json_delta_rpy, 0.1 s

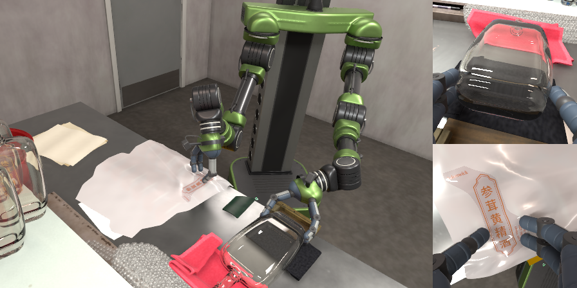R 595 -487 796, -3 -16 -99, -92 -38 9, 34, tips 0 -26 145, 12 25 146, -12 25 146. L 820 -287 805, 69 -63 -35, -67 -74 0, 103, tips 0 60 146, 12 -59 147, -12 -60 147. Camera 1350 -570 1403, -83 13 -55, 11 99 7

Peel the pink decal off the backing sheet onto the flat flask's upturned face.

{"right": {"position": {"x": -0.1, "y": -0.1, "z": -4.7}}, "left": {"grip": 0.70}}
